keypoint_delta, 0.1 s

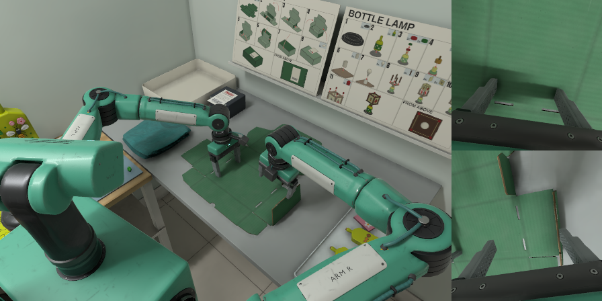R 115 745 653, -2 98 19, 69 15 -71, 100. L -35 822 812, 10 99 -10, -71 0 -70, 91. Base. Camera 837, -4 67 74, 100 5 0

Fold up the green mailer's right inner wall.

R482522520493496506498503501 L499515500504500502497499496 B500500500
